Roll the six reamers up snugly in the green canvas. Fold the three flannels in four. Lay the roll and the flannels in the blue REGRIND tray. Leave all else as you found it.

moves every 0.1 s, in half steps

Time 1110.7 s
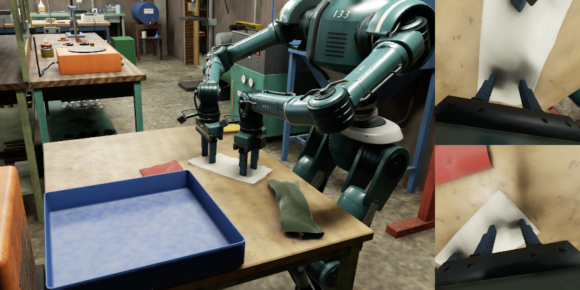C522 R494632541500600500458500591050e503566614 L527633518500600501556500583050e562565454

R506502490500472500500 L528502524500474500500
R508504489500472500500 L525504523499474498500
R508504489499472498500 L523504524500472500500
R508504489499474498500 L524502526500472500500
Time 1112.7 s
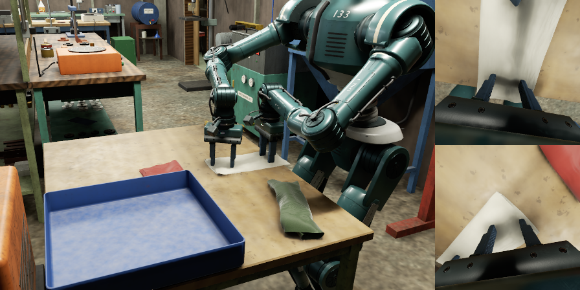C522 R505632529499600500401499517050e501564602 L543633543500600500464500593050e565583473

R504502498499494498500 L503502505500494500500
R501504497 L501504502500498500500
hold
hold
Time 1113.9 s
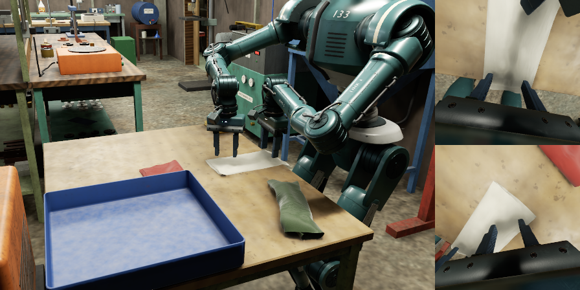C522 R508625535503600496403503526046e501562611 L545627543497600506462494592062e566583469

R525478563489534492500 L517486489516500505500
R526480565489534492500 L516490487517500507500
R527482563489534492500 L516490487517500507500
R529484557487532488500 L516490487519500506500
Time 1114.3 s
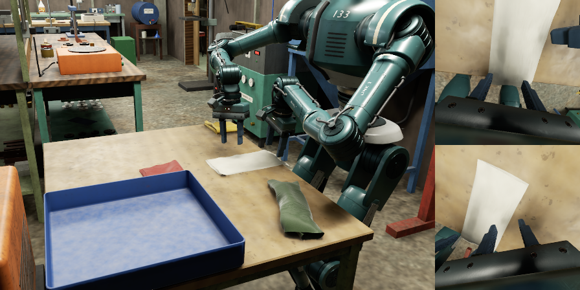C522 R514620549506599487413512549046e505561630 L548625540492598518462480590062e573583460

R533490553486530485500 L516492487521500505500
R534494546485528483500 L516496487520500504500
R538498539484526481500 L517500489520502504500
R539500537481524480500 L517500489521502505500
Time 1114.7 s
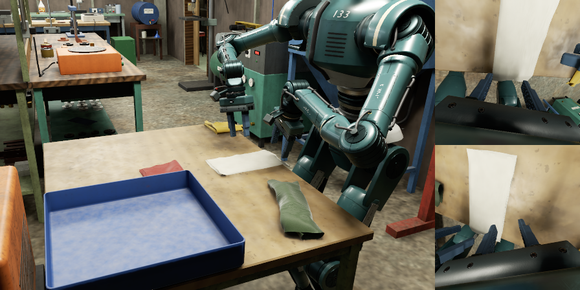C522 R520618558512596476426525562046e514558647 L551623538489595531463468587062e583583451

R538502535479524481500 L517500489522502504500e552488456
R538500535479524481500 L516500487522502504500
R538500535480524479500 L516500487522502504500
R538502530478524479500 L514500488521502505500
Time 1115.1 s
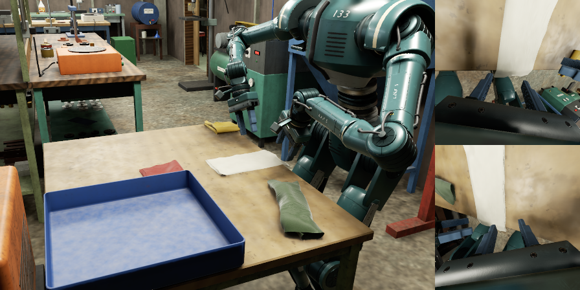C522 R529618566521588457445547569046e525551662 L555623536486587547466451580062e595581442

R536506527478524482500 L515502490518500504500
R534510519478524482500 L513504489517498503500
R533512512476524483500 L511504490514498502500
R532516506477524485500 L508506489513498503500
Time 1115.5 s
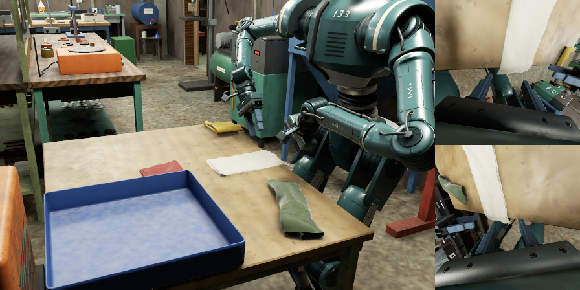C522 R536620571522576439465565568046e533543669 L558623533483580558467440573062e605578437

R530516505477522485500 L509506491513498503500
R526514503479518488500 L509504491510498502500
R520512504482516491500 L506504495507498501500
R519510502484514490500 L506504495507496501500
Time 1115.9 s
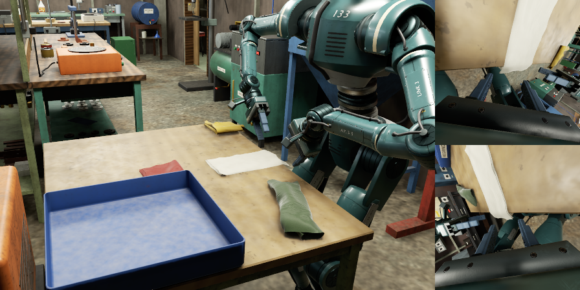C522 R541623571520565426479576561046e536542671 L560624532481575563467435568062e610576435

R515512499485512492500 L504504496507498501500
R514516493483508493500 L503502496505498502500
R511518490483508493500 L502504499
R511518486481506494500 L502504499503500501500
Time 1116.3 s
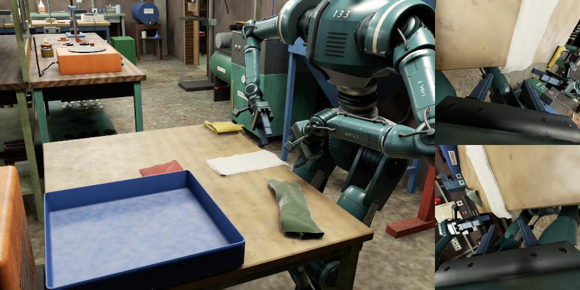C522 R545627571517554417490584553046e539547672 L561625531479572566466432565062e613575434

R508520480478504496500 L500504500
R505520479479504497500 L501504502
R504514485486502498500
Re517520498 L501502502
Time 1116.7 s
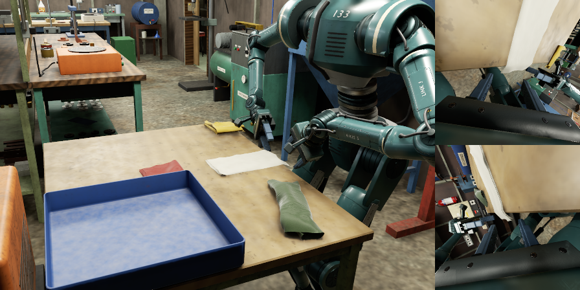C522 R546631567516541410493591541046e544557671 L561626531479572566467431564062e614575434

R501502497
hold
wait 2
L498500501
R499502498 L498504501
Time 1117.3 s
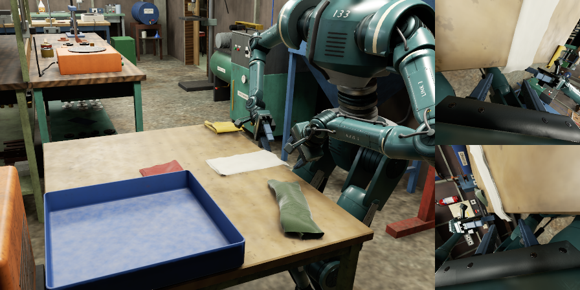C522 R546631567517541410493591540046e545558671 L561626532479572566467431564062e614575434

R499504498 L498510505
R500506496 L498514510500498500500
R500506496498500501500e513514500 L495518512
R500508496e518516500 L495520512
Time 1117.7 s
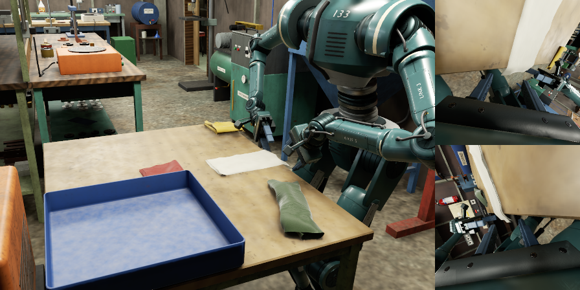C522 R546632566517541410493591540046e546560671 L560629533478572566466431564062e613578436

R502508495 L496518513
R500506491 L496518513
R502506486 L496516513
R502502481e506516495 L494514514
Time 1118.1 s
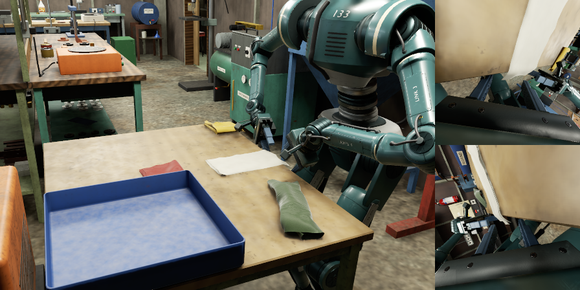C522 R546634564516540410493592540046e547563670 L559633536478572566466431564062e611581439

R504500480 L495510516
R505500479 L494508519
R504500480 L492504520
R503500483 L490500521
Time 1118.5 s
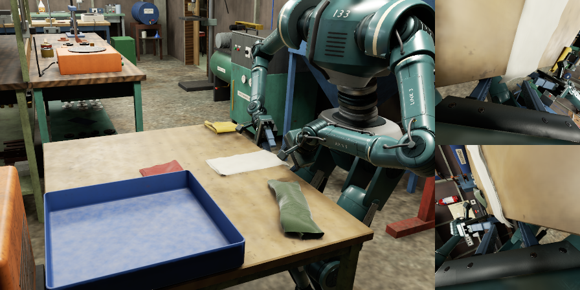C522 R547634560516540410493592540046e548566668 L557634540478572566466431564062e609584442

R502500486e506514495 L492498520
R502500486 L491500518
R504500489 L495500512
L496500506
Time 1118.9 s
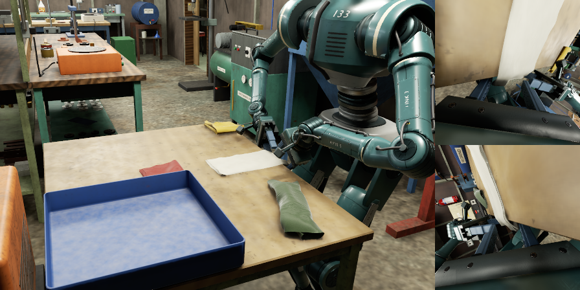C522 R548634557516540410493592540046e548569667 L556634543479572566466431564062e607587445

L499500503
hold
hold
R500500500500502500497 L500498500502500499497
L500498500503500501500
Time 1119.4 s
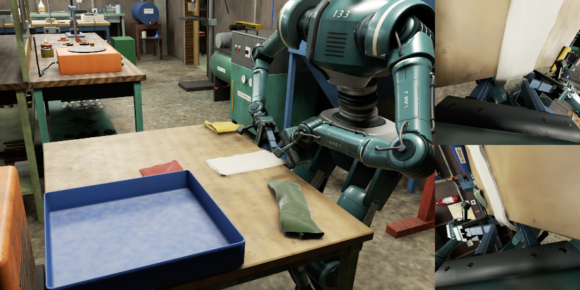C522 R548634557516540410493592540045e548569667 L556634544479571567466431563060e607587445

L501496497504500503497
R500500500500500500497 L501494497506500504500
L501492497508502503497
R500500500500500500497 L502492499508502503500
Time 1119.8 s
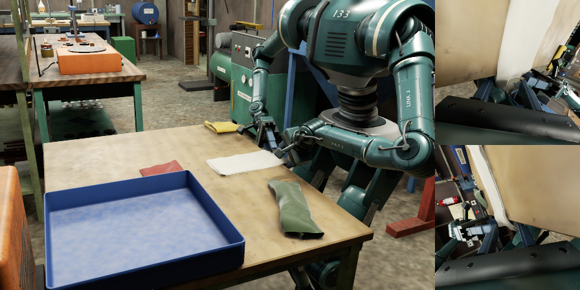C522 R548634557516540410493592540040e548569667 L556633543478568570468427561054e608586443

L501492497506502504497
R500500500501500502497 L501492497506502504500
L499492498508500503497
R498498501500500500497 L502494499507500501500
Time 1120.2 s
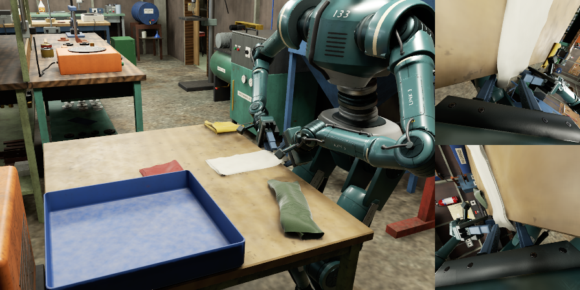C522 R548634557515541410492591540034e548569667 L556631543476564573470424557048e609584442

L502494499505502502497
R500498500500500500497 L501492497506502504500
L499492498508502503497
R500500500500500500497 L501492497508502503500
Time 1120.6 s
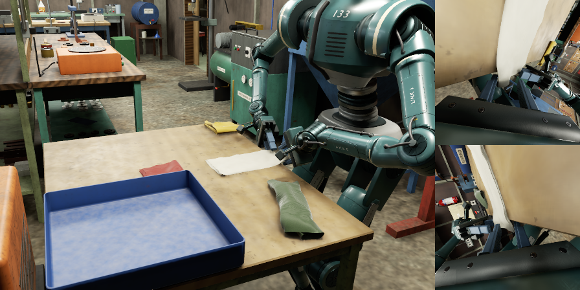C522 R548633557515541410493591540028e548568667 L556630543476561576472421554042e609582440

L501494497508502503497
R500500500500500500497 L501494497508500503500e496488491
R500498500 L502494499505500502497
R500498500502500499497 L502496499
